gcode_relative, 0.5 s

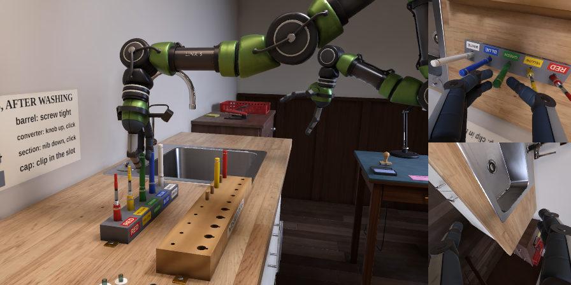R 393 -338 201, 67 -27 -70, 64 -26 72, 126, tips 0 -75 146, 12 74 147, -12 74 147. L 716 248 145, 5 -27 -96, -15 95 -27, 23, tips 0 20 145, 12 -20 146, -12 -20 146. Base. Camera 306 1034 365, 27 -94 -20, -96 -28 2

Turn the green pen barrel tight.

T2 G91 G1 X-2.3 Y-4.0 Z0.2 A-0.2 B0.1 C63.0 S23.2
